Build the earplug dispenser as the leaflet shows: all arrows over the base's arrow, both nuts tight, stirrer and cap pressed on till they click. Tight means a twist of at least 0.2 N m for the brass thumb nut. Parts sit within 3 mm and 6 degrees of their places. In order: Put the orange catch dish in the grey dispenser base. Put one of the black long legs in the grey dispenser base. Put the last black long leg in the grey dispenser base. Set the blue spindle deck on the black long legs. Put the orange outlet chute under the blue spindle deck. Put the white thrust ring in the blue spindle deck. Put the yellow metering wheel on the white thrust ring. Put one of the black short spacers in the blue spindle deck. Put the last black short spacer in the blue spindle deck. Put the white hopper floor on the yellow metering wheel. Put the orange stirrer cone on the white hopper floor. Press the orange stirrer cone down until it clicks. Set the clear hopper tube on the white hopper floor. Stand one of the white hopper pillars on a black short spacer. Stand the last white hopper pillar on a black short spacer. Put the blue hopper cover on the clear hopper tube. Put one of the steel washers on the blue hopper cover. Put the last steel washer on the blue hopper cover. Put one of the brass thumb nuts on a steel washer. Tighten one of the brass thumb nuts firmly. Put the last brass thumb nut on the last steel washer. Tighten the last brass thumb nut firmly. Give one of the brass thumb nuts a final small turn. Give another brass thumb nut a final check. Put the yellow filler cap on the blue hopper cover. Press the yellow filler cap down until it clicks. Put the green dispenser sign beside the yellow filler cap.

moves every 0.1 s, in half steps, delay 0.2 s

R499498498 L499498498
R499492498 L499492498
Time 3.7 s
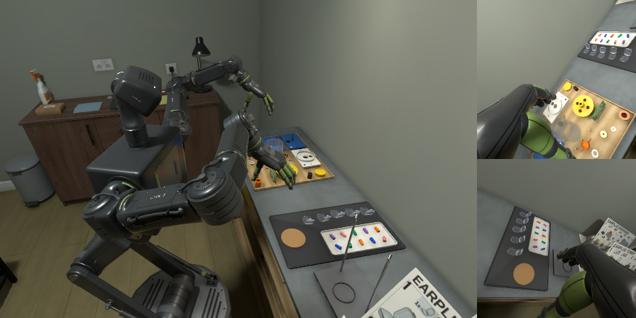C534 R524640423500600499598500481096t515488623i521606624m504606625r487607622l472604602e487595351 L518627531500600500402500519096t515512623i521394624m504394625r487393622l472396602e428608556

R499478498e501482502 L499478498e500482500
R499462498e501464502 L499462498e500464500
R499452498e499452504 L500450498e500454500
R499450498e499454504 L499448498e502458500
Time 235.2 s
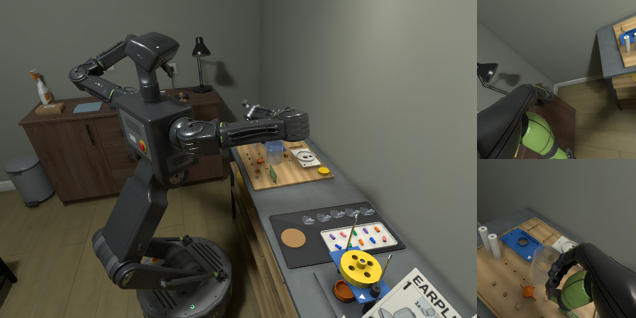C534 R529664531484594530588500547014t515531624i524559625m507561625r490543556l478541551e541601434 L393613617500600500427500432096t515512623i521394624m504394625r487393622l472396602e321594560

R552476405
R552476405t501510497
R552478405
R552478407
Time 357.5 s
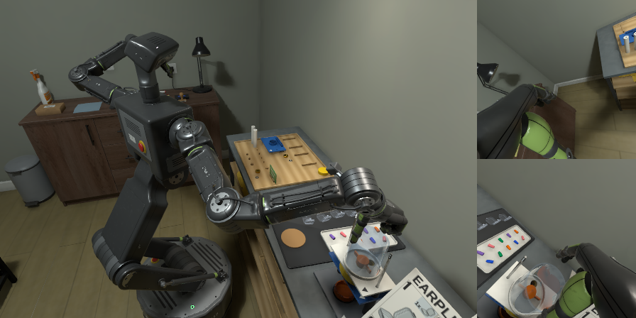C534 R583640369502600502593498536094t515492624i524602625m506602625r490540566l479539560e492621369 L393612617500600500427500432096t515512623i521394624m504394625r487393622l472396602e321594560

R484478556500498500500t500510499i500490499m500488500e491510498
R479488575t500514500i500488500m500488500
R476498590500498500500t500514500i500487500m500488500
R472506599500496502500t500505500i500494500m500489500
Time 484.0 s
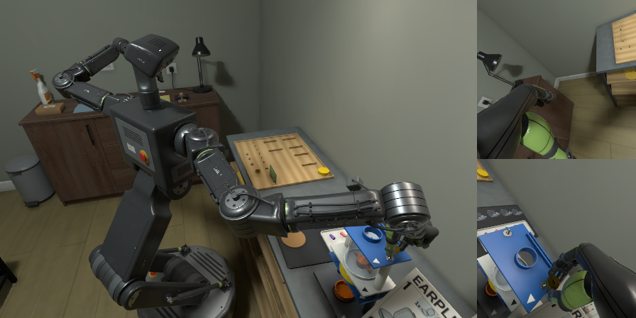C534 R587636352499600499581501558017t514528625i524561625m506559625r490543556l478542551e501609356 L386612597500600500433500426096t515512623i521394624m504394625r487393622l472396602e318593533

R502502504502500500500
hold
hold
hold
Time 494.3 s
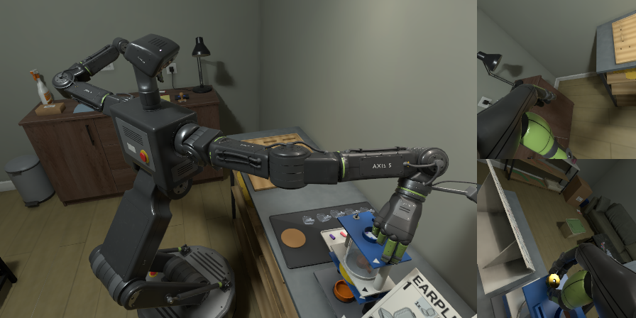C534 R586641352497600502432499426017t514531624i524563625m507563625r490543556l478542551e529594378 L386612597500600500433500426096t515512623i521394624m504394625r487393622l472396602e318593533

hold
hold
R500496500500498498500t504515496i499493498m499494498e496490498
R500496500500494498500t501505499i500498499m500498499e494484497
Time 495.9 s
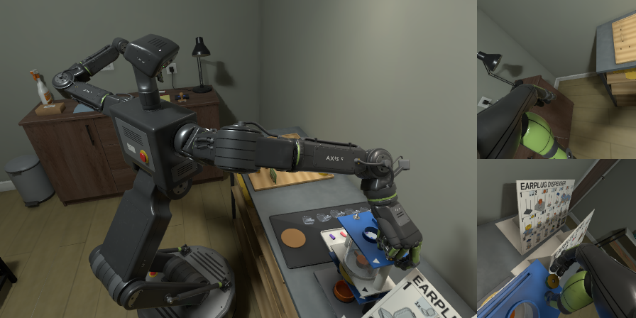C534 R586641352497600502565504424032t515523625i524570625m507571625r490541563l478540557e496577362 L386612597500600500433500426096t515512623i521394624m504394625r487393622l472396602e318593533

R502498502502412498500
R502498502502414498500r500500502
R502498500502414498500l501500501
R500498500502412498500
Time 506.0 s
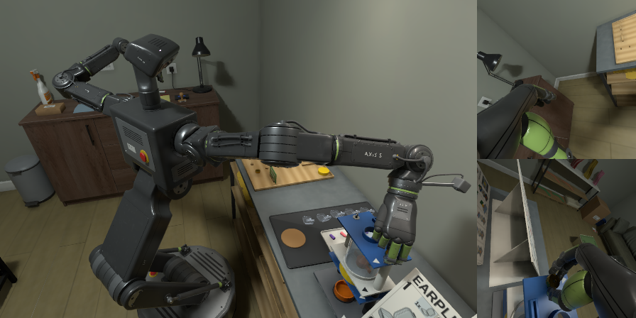C534 R586642351497600501459500409017t513530624i524563625m506562625r490542556l478541551e522581376 L386612597500600500433500426096t515512623i521394624m504394625r487393622l472396602e318593533

R502496500502442498500t500495500i500506500m500506500r500500501l500499501
R500498500502410498500t501494500i500506500m500508500r501498503l501498503
R496498502502394498500t502495500m500505500r500499506l501498505
R496498502504392498500t502498500l500500504e412480458
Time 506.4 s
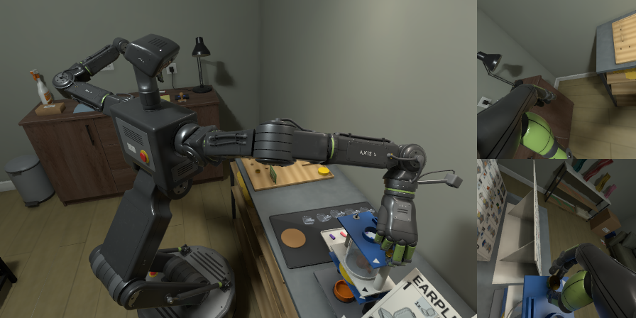C534 R587641351497600502489501401026t513526624i524567625m506567625r490542557l478541552e512576372 L386612597500600500433500426096t515512623i521394624m504394625r487393622l472396602e318593533

R498498502504392498500i499500500r500500503l500500503
R500498502502394498500r500500502
R500498504502404496500r500500502l500500502
R502498502502414498500r500500502
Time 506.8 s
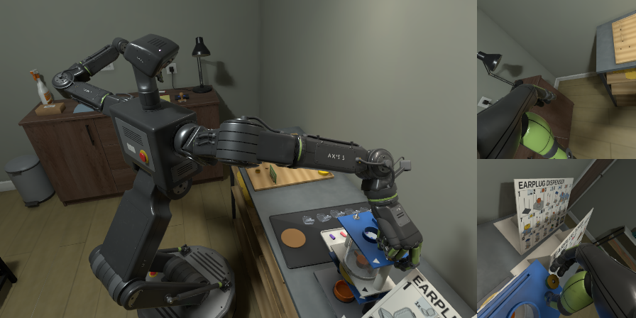C534 R586642351497600502565504424033t515523624i524570625m506571625r490540562l478540556e494575362 L386612597500600500433500426096t515512623i521394624m504394625r487393622l472396602e318593533

R502498500502418498500r500500502l500500502
R502498502502416498500r500500502
R500498502502416498500
R500500500502412498500
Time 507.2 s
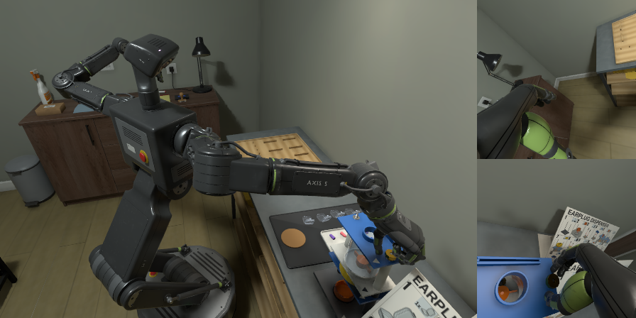C534 R586641351497600502598503478032t515523624i523570625m506571625r490540565l478540558e488589355 L386612597500600500433500426096t515512623i521394624m504394625r487393622l472396602e318593533

R502500500500408498500l501499501
R502498502500408498500
R502498502500412498500
R500498502500418498500
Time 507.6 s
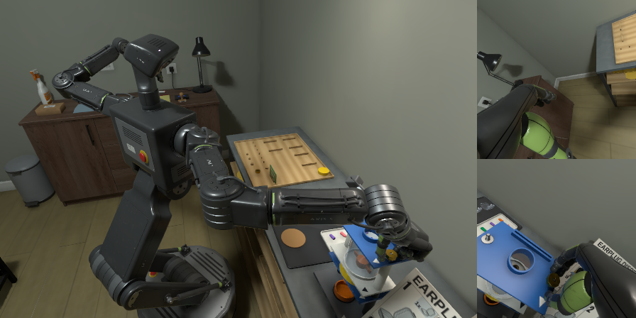C534 R586641351497600502590501543032t515523624i523570625m506571625r490540566l478539559e497603355 L386612597500600500433500426096t515512623i521394624m504394625r487393622l472396602e319593533

R500498502500448498500
R500498502500480500500
hold
R496498502
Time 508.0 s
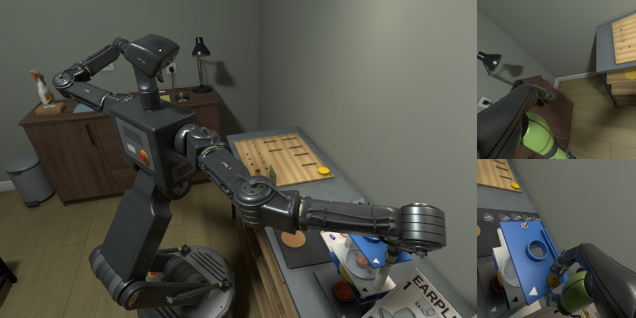C534 R587641351498600503560499580032t515523624i523570625m506571625r490540566l479539560e510605360 L386612597500600500433500426096t515512623i521394624m504394625r487393622l472396602e318593533

hold
hold
R502498502500504500500t500504500i500497500m500496500
R500498504500510500500
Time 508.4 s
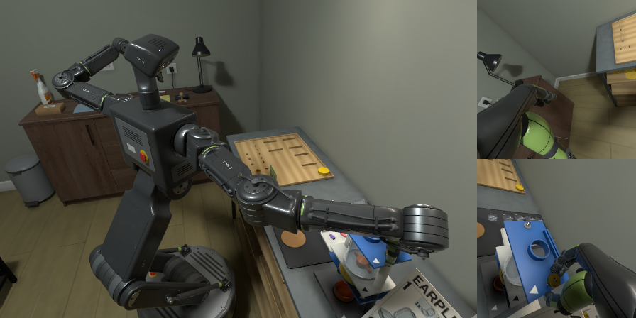C534 R586641351498600502560500580032t515523624i523570625m506571625r490540566l479539560e510605360 L386612596500600500433500426096t515512623i521394624m504394625r487393622l472396602e318593533

R498498502498520500500t500504500i500497500m500496500
R498498502498534500500t500503500i500497500m500496500
R500498502498562502500t500503500i500497500m500496500
R500498504498588502500t500503500i500497500m500496500e415468470
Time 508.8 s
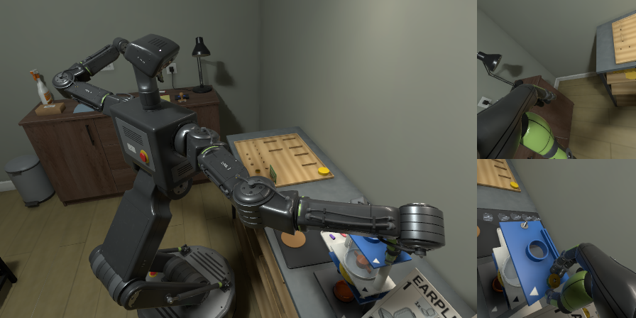C534 R586641351498600502569500573025t515527624i523567625m506567625r490540566l479539560e504605357 L386612597500600500433500426096t515512623i521394624m504394625r487393622l472396602e318593533

R498498504498596502500t500503500i500501500m501500500
R498496504498592500500t500504500
R500498504498588500500t500501500m500501500
R502498504498586500500t501505499i500496500m499495499r500500499l500501499
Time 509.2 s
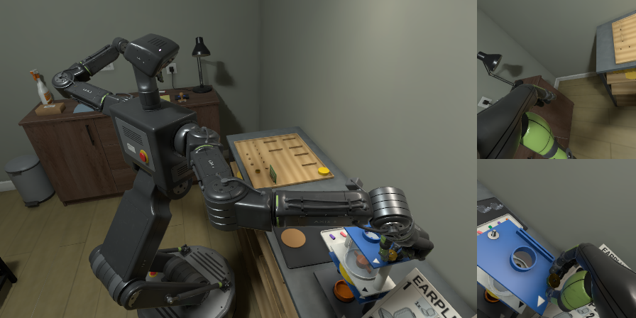C534 R586641351497600502599503511021t515530624i524567625m507565625r490540566l479539560e489595354 L386612597500600500433500426096t515512623i521394624m504394625r487393622l472396602e318593533

R502498504498584502500t502512496i499492498m499491497r500500497l500500497
R502498504498586502500t503517494i499490498m500489496l501500497
R502498504498588500500r500500497l501500497
R502498504498594500500t503517495i499491498r500500497l501501497
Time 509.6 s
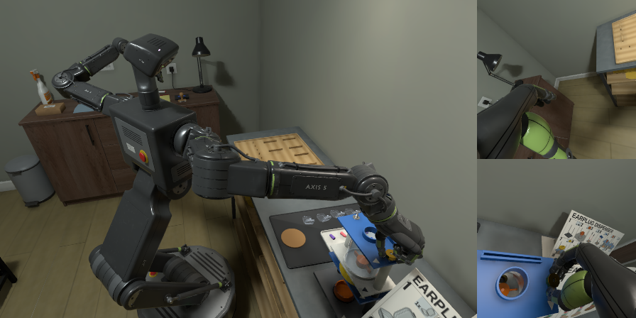C534 R586642351497600502590504457018t515531624i524565625m506563625r490540564l479539558e491578360 L386612597500600500433500426096t515512623i521394624m504394625r487393622l472396602e318593533

R504498502500602502500
R504498502500606502500r500500497l500500498
R504498502498606502500t503518494r500501497l500500498
R504498502498606502500e589526546
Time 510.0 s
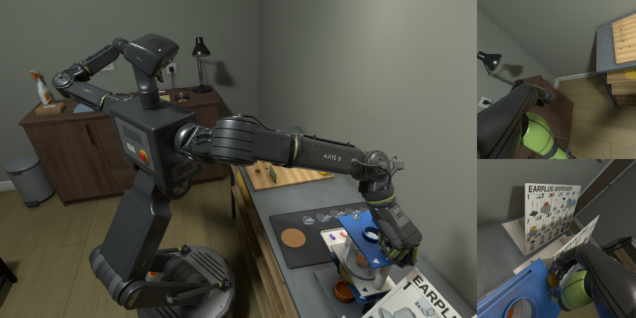C534 R586642351497600502540503408017t514531624i525563625m506562625r490540561l479540555e505572369 L386612597500600500433500426096t515512623i521394624m504394625r487393622l472396602e318593533

R504498500498606502500
R502498500500576502500t506518494i498493498r500501498l500501498
R500498500500534502500
hold
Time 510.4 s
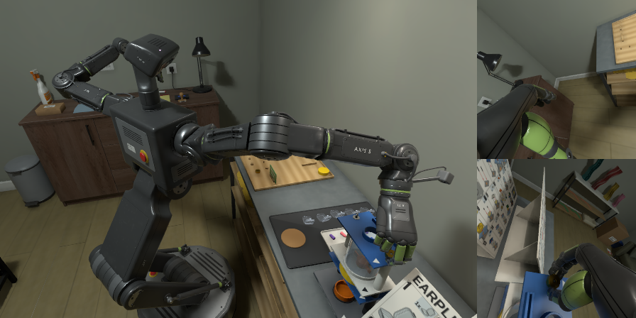C534 R586642351498600501466500406017t512531624i524563625m506562625r490541558l479540553e521579377 L386612597500600500433500426096t515512623i521394624m504394625r487393622l472396602e318593533

Rr499501499l500501499
Rt505516495i498493498m499493497
R502498500t502507498i499497499m500497499r500501500
R502498500502498500500t499500500i500501500m500501500r501499500l500499500
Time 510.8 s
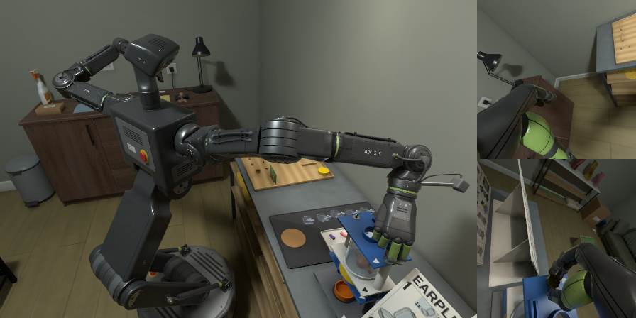C534 R586642352497600501459500409017t514531624i524563625m506562625r490542557l478541551e522579378 L386612597500600500433500426096t515512623i521394624m504394625r487393622l472396602e318593533

R502498500502490500500t500497500i500502500m501503500
R502498500502480498500t500496500i500504500m500505500
R502498500502452498500t501494500i500506500m500507500r500500503l500500502
R500498502502418498500t501495500r499499504l501499503
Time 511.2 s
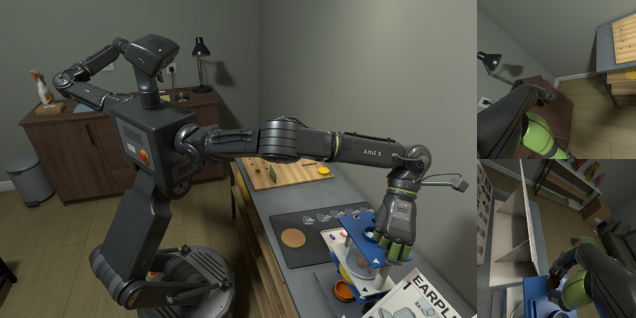C534 R586642351498600502466501406023t514527624i524566625m506565625r491541556l478540551e520578377 L386612597500600500433500426096t515512623i521394624m504394625r487393622l472396602e318593533

R496496502502400498500t501497500m500503500l501499506
R494496503502394498500r500499506l500500504e412474460
R496498502502392498500l500500503
R500498502504394498500r500500504l500500502
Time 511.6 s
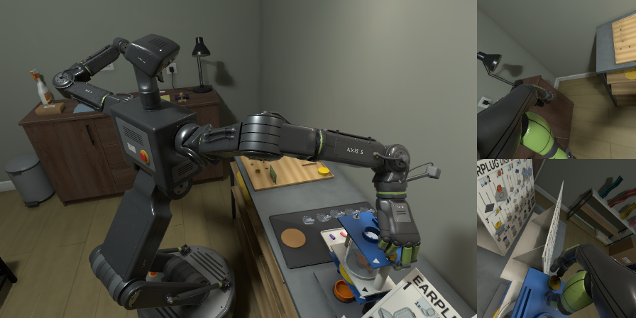C534 R586642351497600502534503406032t515523624i524571625m506570625r490540561l479539556e504571369 L386612597500600500433500426096t515512623i521394624m504394625r487393622l472396602e318593533

R502498502502402498500
R502498502502410498500r500500502l500500502
R500498502502416498500r500500501
R500498500502416498500
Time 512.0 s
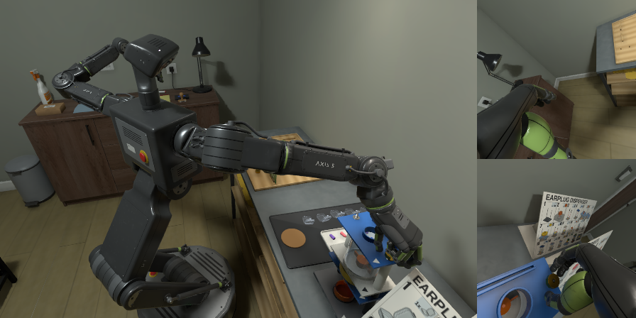C534 R586642352497600502588504453033t515523624i524571625m506570625r490540565l478540558e490578360 L386612597500600500433500426096t515512623i521394624m504394625r487393622l472396602e318593533

R502500500500416498500
R502500500500416498500l501499501
R500500502502410498500
R500498502502408498500
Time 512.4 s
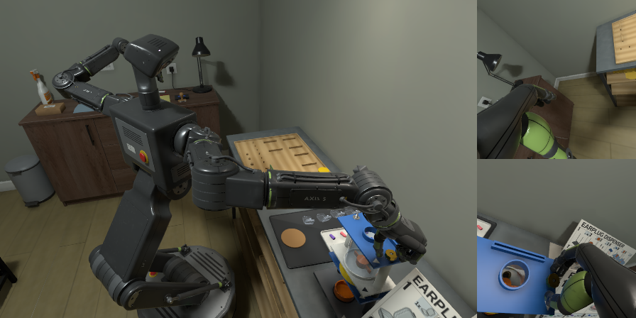C534 R586641351497600502600502505033t515523624i524571625m506570625r490540566l478540559e489595354 L386612597500600500433500426096t515512623i521394624m504394625r487393622l472396602e319593533

R502498502500408498500
R502498502500414498500
R500498502500438498500
hold
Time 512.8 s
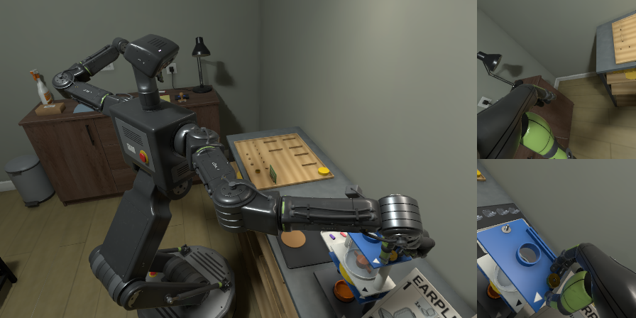C534 R586641351498600503570500572033t515523624i524571625m506570625r490540566l479539560e505605358 L386612597500600500433500426096t515512623i521394624m504394625r487393622l472396602e319593533

R498498500498494502500
hold
hold
hold
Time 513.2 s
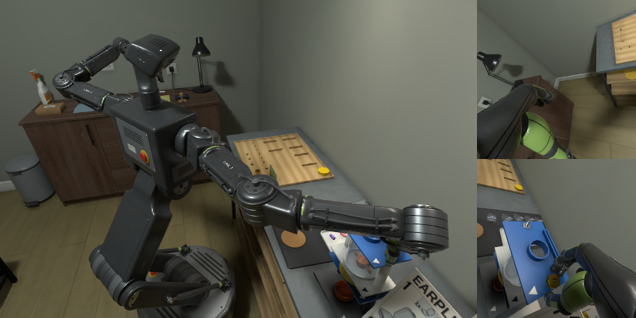C534 R586641351497600503560500580033t515523624i524571625m506570625r490540566l479539560e510605361 L386612597500600500433500426096t515512623i521394624m504394625r487393622l472396602e318593533

hold
R500498504
R500498504
hold
